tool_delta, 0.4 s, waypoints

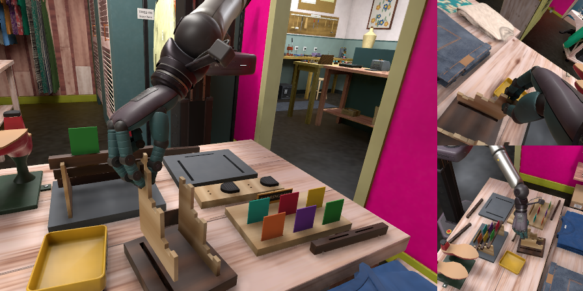R -98 197 361, 9 98 -20, -81 -5 -58, 1, tips 15 38 124, 23 54 125, 7 53 125, -10 43 56, -22 42 51. Base. Camera 355, 2 36 93, 100 -6 0

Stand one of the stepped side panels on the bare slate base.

R507487387507501470499t502519493i498490496m498490495r500500500l500500500 B500500500
